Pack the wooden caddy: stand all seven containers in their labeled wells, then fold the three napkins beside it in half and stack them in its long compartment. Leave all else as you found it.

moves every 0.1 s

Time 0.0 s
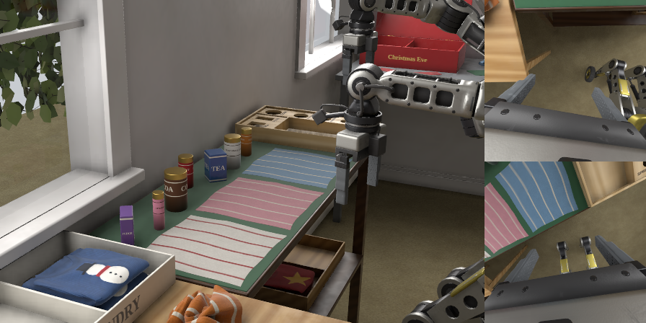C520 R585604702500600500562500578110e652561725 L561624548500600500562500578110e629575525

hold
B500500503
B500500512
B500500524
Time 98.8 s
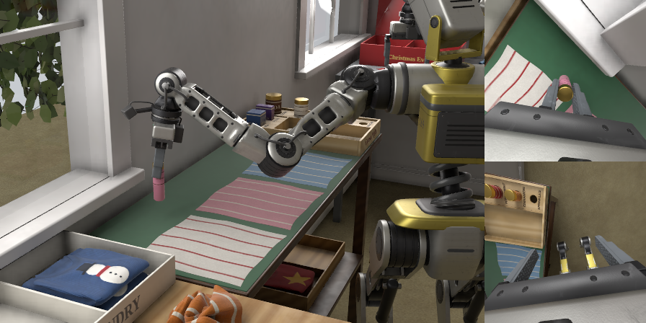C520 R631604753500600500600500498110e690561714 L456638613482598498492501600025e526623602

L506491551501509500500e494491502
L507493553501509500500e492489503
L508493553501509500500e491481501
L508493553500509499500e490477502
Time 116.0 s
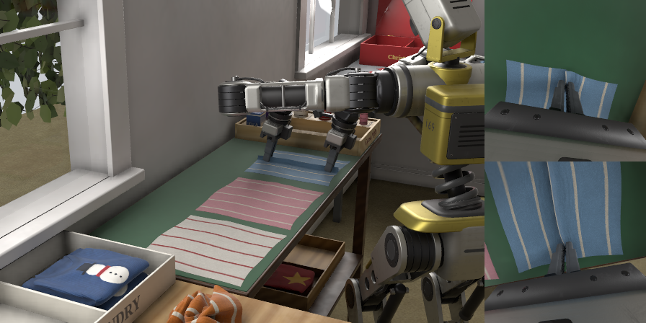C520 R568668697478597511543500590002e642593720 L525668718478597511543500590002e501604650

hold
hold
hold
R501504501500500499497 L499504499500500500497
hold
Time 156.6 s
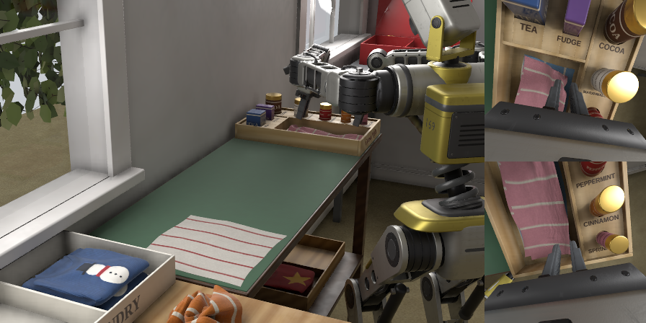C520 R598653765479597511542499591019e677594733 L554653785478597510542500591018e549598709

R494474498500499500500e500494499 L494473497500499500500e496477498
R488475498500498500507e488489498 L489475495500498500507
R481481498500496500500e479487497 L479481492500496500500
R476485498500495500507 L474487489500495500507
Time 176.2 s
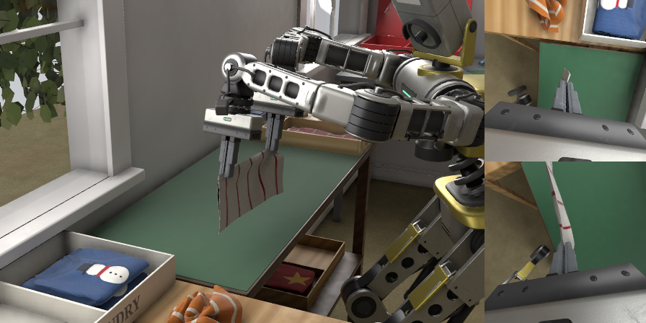C520 R522623608487597480414500552002e544578689 L497623567487597480415500552002e563582538

hold
hold
hold
hold
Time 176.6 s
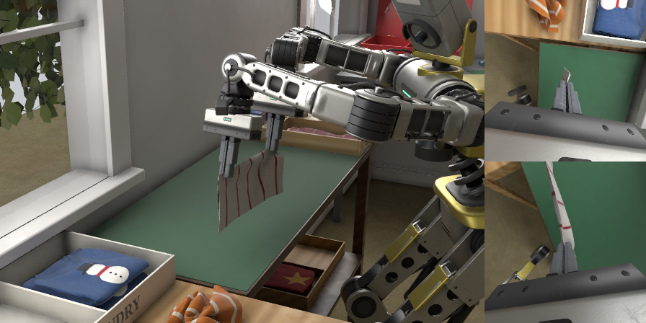C520 R522623608487597480414500552002e544578689 L497623567487597480415500552002e563582538

hold
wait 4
B500500498
B500500493
B500500485
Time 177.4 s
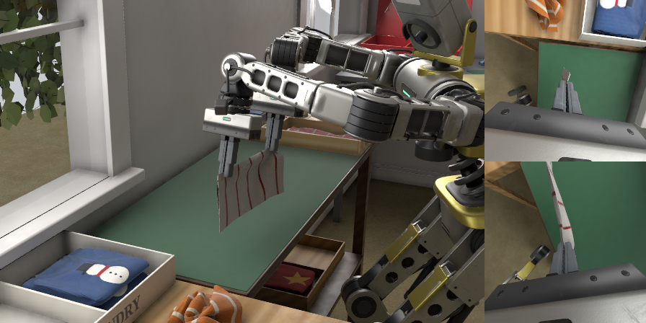C520 R522623609487597480415500553002e545578690 L496623568487597480415500553002e562582538

B500500478
R500500501 B500500471
L499500501 B500500464
B500500457
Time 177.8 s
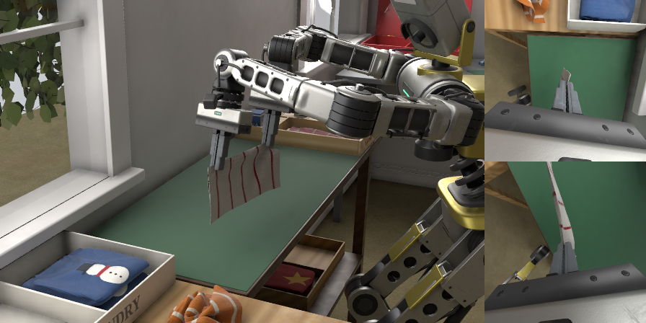C520 R520623618485597481420500560002e550578697 L491623580485597481420500560002e553582545

R500500501 B500500451
B500500446
B500500440
R501500501 B500500435
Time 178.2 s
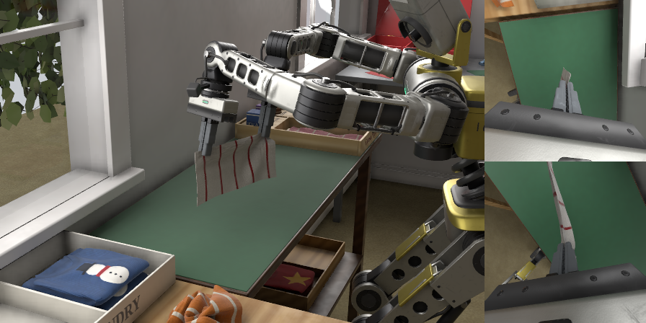C520 R518623637482597483430500572002e561578710 L483623604483597483431500572002e539582559

R501500501500501500500 L500499501 B500500431
B500500427
B500500424
R500500501 B500500421
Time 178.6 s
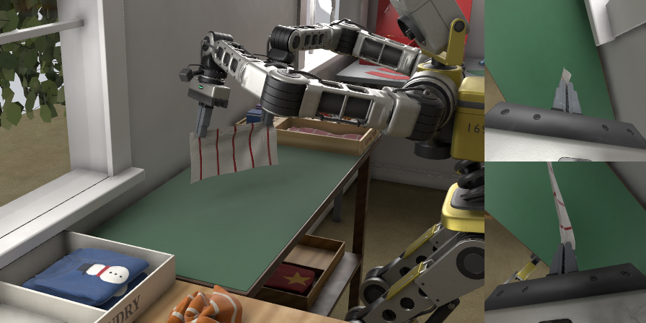C520 R521623662479597488449500586002e578578724 L480623637479597488448500585002e524582581

L500500500500501500500 B500500419
B500500418
B500500417
B500500417
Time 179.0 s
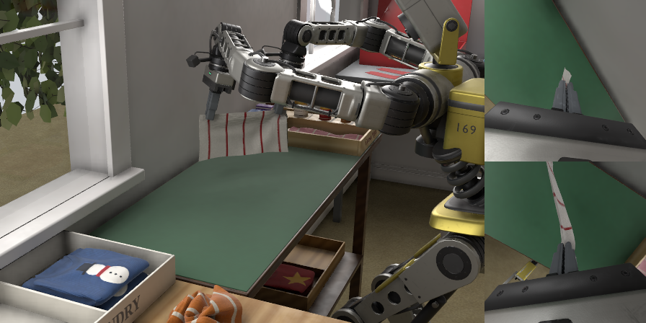C520 R531623689476597493472500596002e602578734 L485623675477597493472500596002e514582610

B500500417
B500500419
B500500421
B500500423
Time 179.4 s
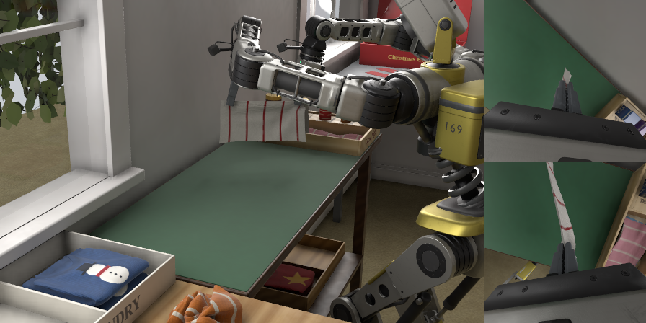C520 R547623712476597499496500600002e627578739 L499623710476597499496500600002e511582640

B500500426
B500500430
L499500500 B500500435
B500500440
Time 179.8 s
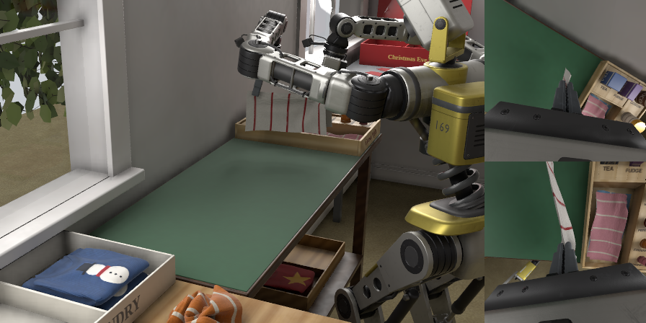C520 R565623729476597505518500598002e649578737 L518623737477597504518500598002e514582665

R500500499 B500500445
L499500499 B500500450
B500500456
B500500463
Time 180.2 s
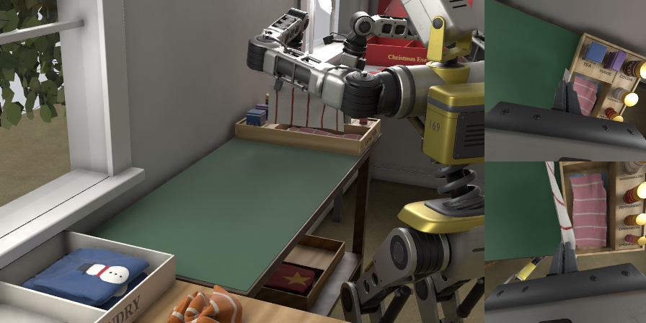C520 R580623738477597508533500594002e664578733 L535623753477597508533500594002e520582683

L499500500 B500500470
R500500500 B500500477
B500500484
R499500499 L498500499 B500500491
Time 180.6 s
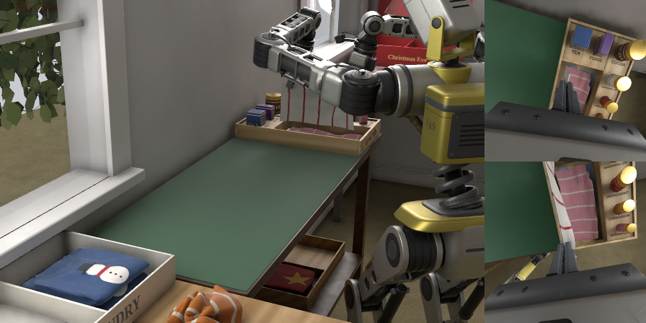C520 R587623741478597510540500592002e671578730 L544623760478597510540500592002e524582691

hold
L499500500
hold
L500500500500499501500
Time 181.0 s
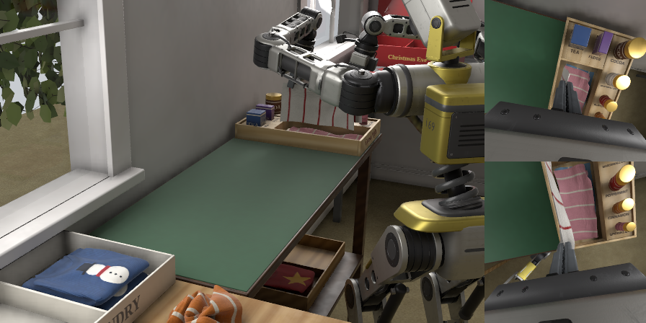C520 R588623741478597510540500592002e671578730 L544623760478597510540500591002e524582691

hold
L500500500500500500500
hold
hold
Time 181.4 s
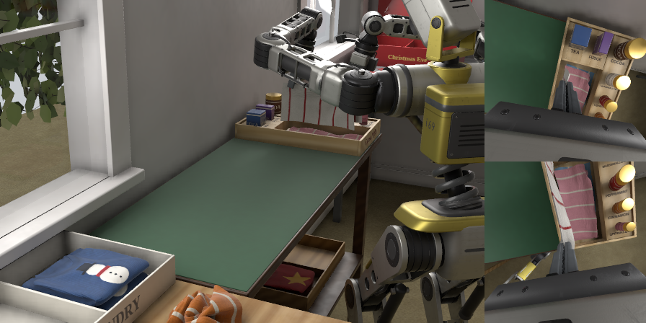C520 R588623741478597510540500592002e671578730 L544623760478597509540500592002e524582692

R500500500 L500500500
hold
hold
hold
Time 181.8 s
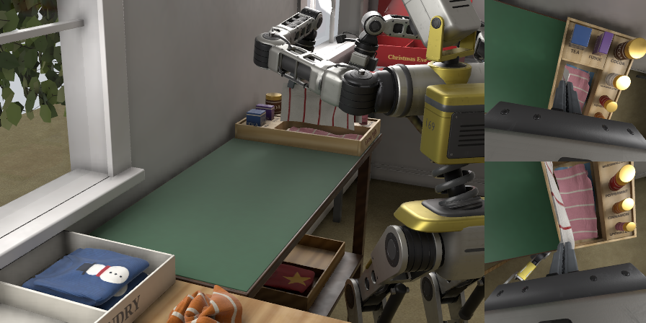C520 R588623741478597510540500592002e671578730 L544623760478597509540500592002e524582692

hold
R502501505501500500500 L502501505501500500500
R504501510502501499500 L504502511502501499500
R506502515502501499500 L506502516503502499500
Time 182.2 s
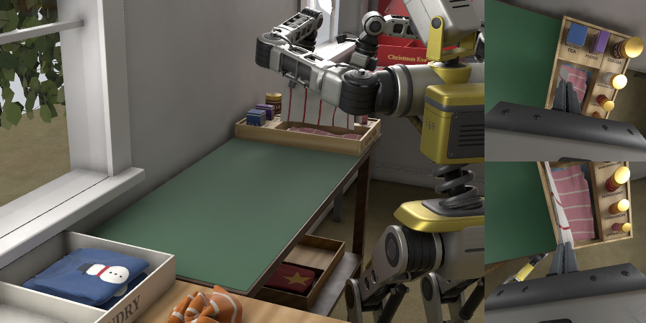C520 R589623744479597512541498591002e672578730 L545623763479597511540498591002e525582693

R507502518503501499500 L506502519503502499500
R508503521504502498500 L507503522504501499500
R509504524504502498500 L508504525505501498500
R509506523504501498500 L508506525505502498500
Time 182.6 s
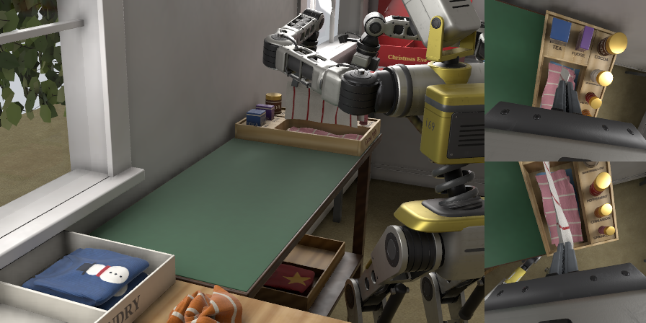C520 R592625754481597518543492590002e673578731 L549625773482597518542492590002e530583697

R509507523504501498500 L508507523504502499500
R508508520503501498500 L508508520504501499500
R508509518503501498500 L507509518503501499500
R508511515503501499500 L506511516503501499500
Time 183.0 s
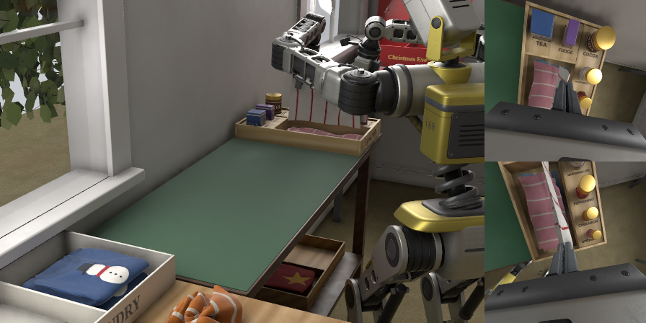C520 R596628762484596523543486589002e674580731 L552629782484596522544487589002e536586702

R507511513502501499500 L506511514
R506510512501501499500 L505510512502501500500
R505509511501501499500e501501500 L505509511502501500500
R505508508 L504508509
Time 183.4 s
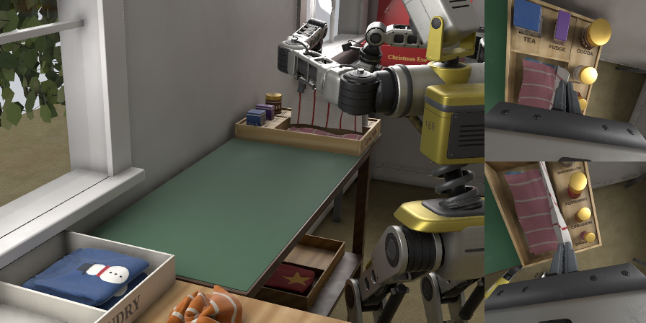C520 R598633767485596525544484588002e675582732 L555633787485596525544484588002e540588705

R503505506501500500500 L503505507501500499500
R502503503
R501501501 L500501501
hold
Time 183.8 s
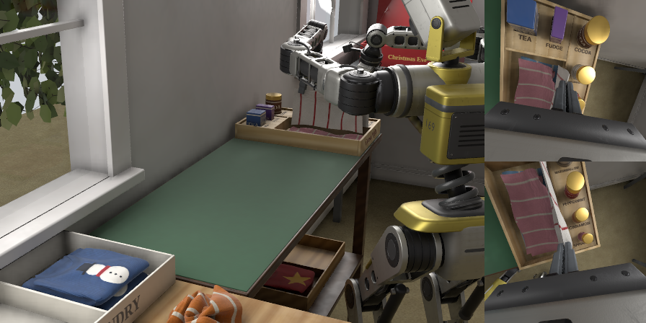C520 R599634769485596525544484588002e676583732 L555634788486596525544483588002e542589706

hold
hold
hold
hold
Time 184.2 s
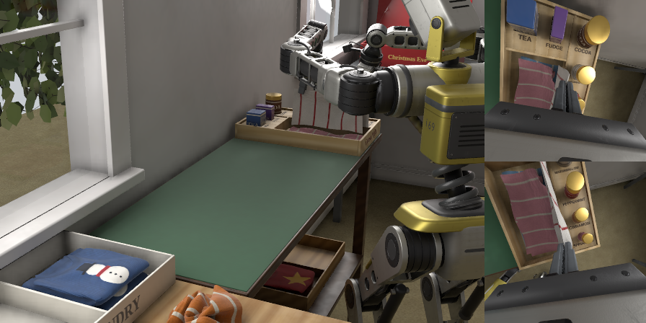C520 R599634769485596525544484588002e676583732 L555634788486596525544483588002e542589706

hold
hold
hold
hold
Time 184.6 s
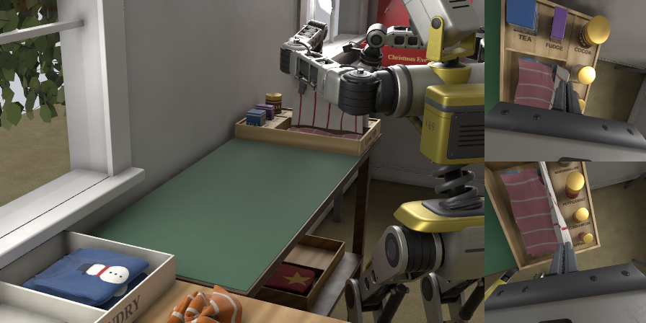C520 R599634768485596525544484588002e676583732 L555634788486596525544483588002e542589706

hold
hold
hold
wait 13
R500505499501500499500 L499503499
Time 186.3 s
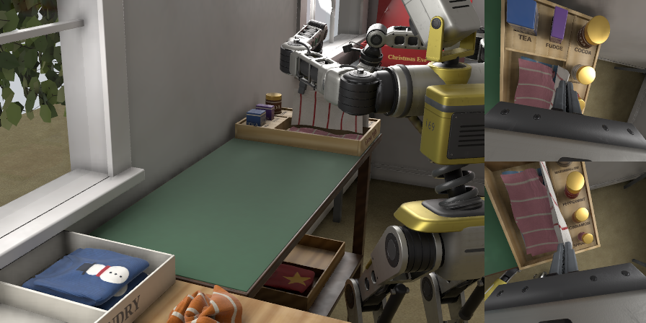C520 R599634768485596525544484588002e676583732 L555634788486596525544483588002e542589706

R500510498 L498507498501500501500
R499513496 L497509497e493500497
R498512495500501499500 L497509496
R497511493 L496508493
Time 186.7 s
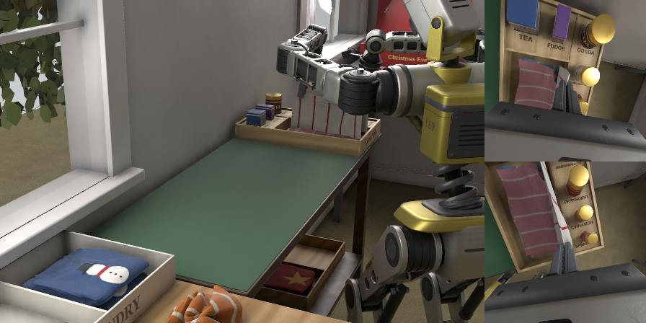C520 R598639767486595526544483588002e675585732 L555637787485595526544483588002e539590704

R496511490 L494509491
R496511488 L494509490
R495511488 L494510489
R495511489 L493511489
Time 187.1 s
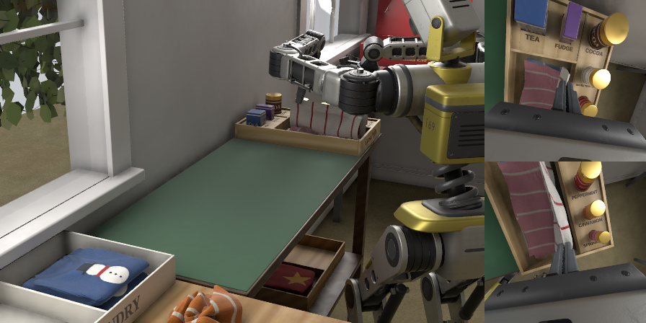C520 R596643763486595526545482588002e674587732 L552641782485595526545483588002e534592701

R495511489 L493512489
R496511488 L494512489
R496511488 L494512489
R495511488 L493512489
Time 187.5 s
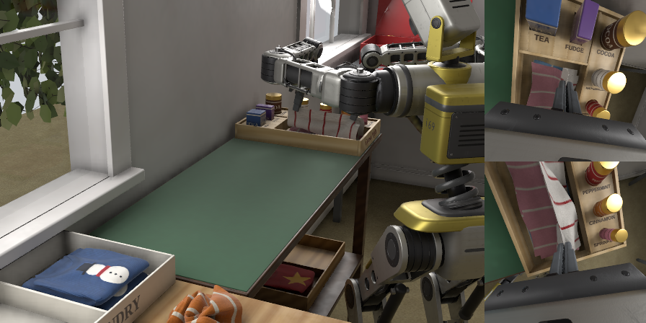C520 R594648758486595526545482588002e672589732 L550647778485595526544483588002e528594697

R495512488 L493513489
R495512488 L494512489
R496512488 L494512489
R496512489e495501499 L494513489
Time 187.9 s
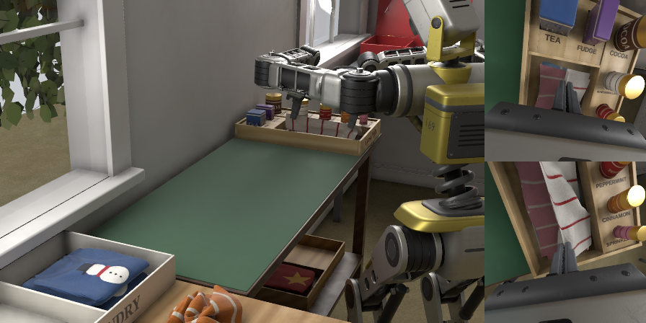C520 R592653753486595526545482588002e670591732 L548652773485595526544483588002e524596694

R495512489 L493513490
R495511489 L493512490
R496511489 L494512490
R496511489 L494512490
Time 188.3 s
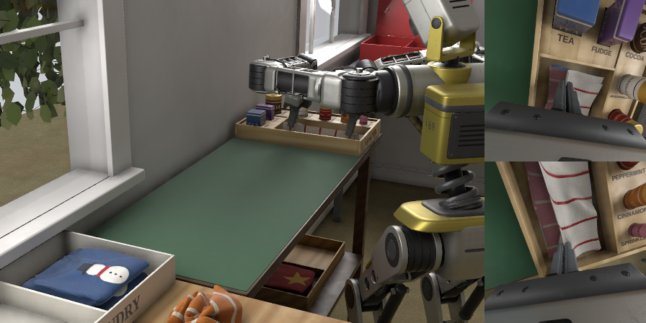C520 R589658749486595526545482588002e668592732 L545657768485595526544483588002e520599690

R496511489 L495512491
R497509492 L495510493e496500496
R499506495 L496508495
R500503497
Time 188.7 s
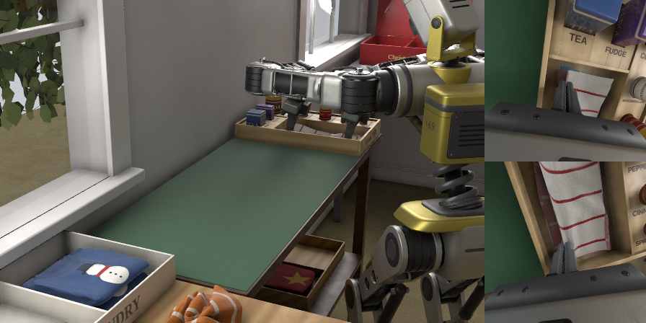C520 R588662746486595526545482588002e666594731 L544662765485595526544483588002e518600688

hold
hold
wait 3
R501500499499500500513 L499500500500500501513
hold
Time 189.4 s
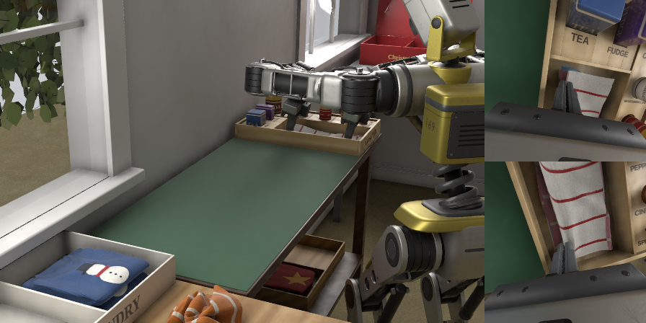C520 R588662745486596526545483588007e666595732 L544662765485595526544483588013e518600687

hold
R499499500 L500499500499499500500
R499499500499499500500
hold
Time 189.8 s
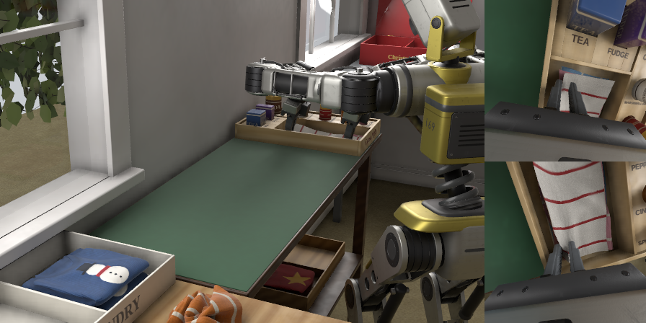C520 R588662745486596525544484588015e666595732 L543662765484596525544484589015e518600688

R500500499
R499499499499500501500 L500500500499500500500
hold
R500500500 L500499500
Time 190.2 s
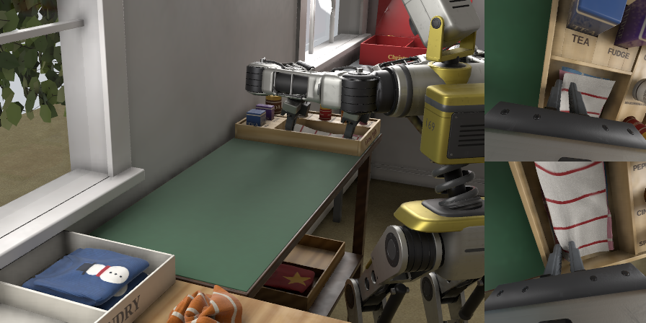C520 R588662745485596524544485589015e667595732 L543662765484596524544485589015e519600688

L500499500500500501500
R500500499499500500500 L500499500499500501500
L500500500
R500499500
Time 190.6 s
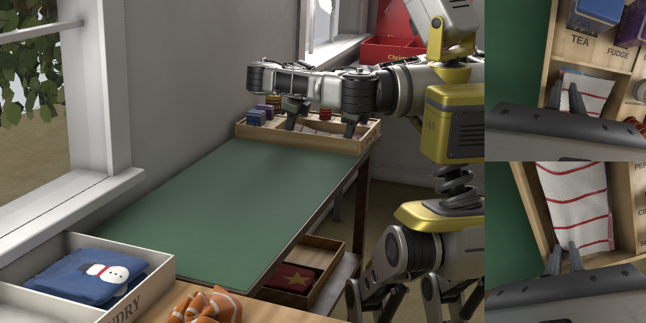C520 R587662744485596523544486589015e667595732 L543662765484596523544486589015e519599689

R500498499500499501500 L500499499
R499497499 L499498498
R499496498 L499496497
R498495497 L498494497
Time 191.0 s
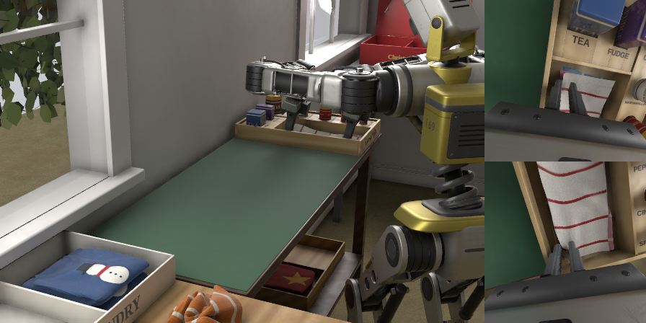C520 R587660744484596523543486589015e667594732 L543661764484596523544486589015e518599688

R498492497499500500500 L498492497499500500500
R499489497499500500503 L499489497499499500503
R499483498498500501500 L500483498498499501500
R500476499497499501504 L500476499497499502504
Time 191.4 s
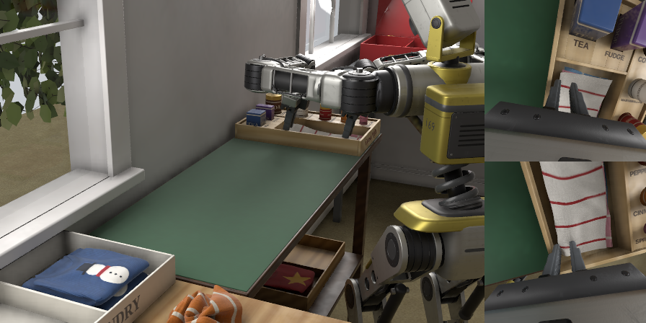C520 R587655743483596521543488589018e667592732 L542656763483596521543488589018e518597687

R501473500497499501500 L501473500497499502500
R503473499497499501513 L503473499497499501513
R507473498497499501500e511485500 L508473498497499501500
R512473498497499502518 L513473498497499501518e509483508
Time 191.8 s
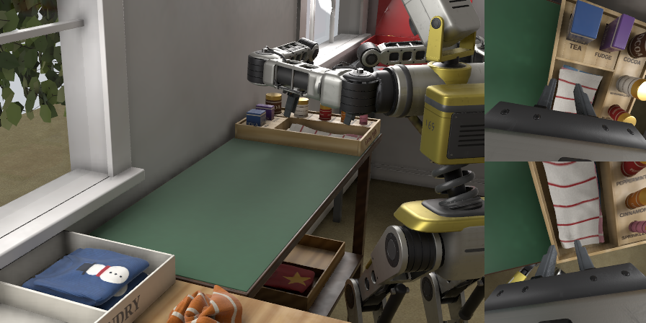C520 R588644742481597516542493590035e671587732 L544644762481597517542493590035e520592690

R517474497497499501500 L517474497497499501500e511484510
R520476496497500501518 L520475496497500501518e511486509
R521477495497500501500 L521477495497500501500
R520477496497499501509 L520477496498499501509
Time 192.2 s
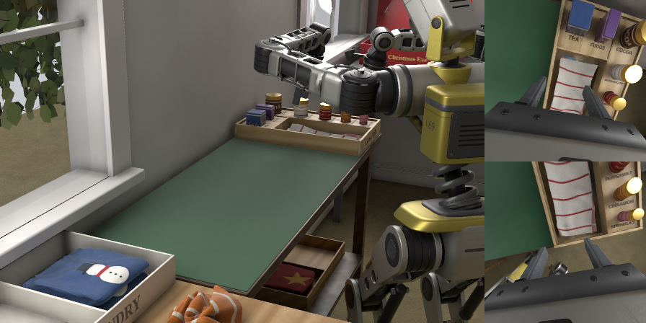C520 R596632740479597512542498591071e680582732 L552632760479597512542498591071e525586693

R516481497 L517482496498499501500
R511487498499500500500 L511487498
R506494499 L506494499499500500500
R502498499
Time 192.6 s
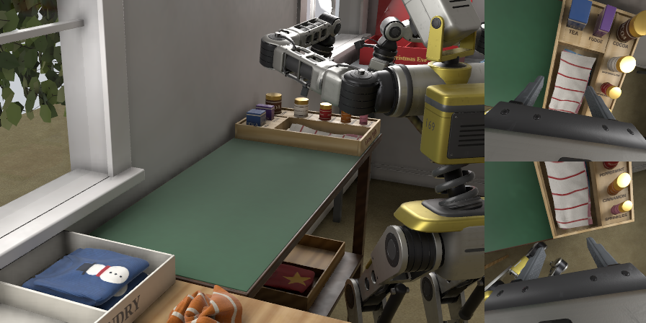C520 R602626739478597510541500591080e685580732 L558627759478597510541500591080e528583696

L500500500
hold
hold
hold
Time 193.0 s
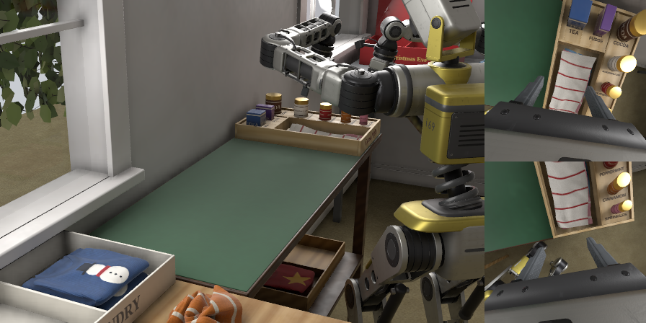C520 R602626739478597510541500591080e685580732 L558627759478597510541500591080e528583696

hold
hold
hold
hold
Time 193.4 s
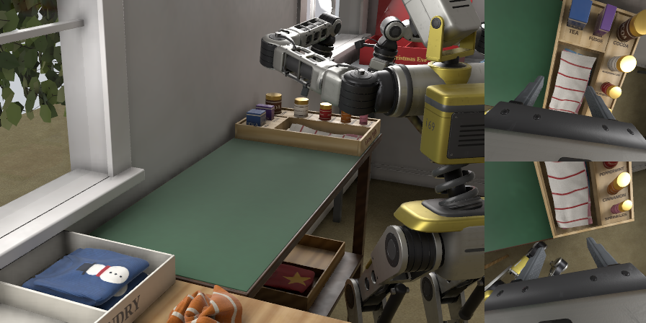C520 R602626739478597510541500591080e685580732 L558627759478597510541500591080e528583696

done
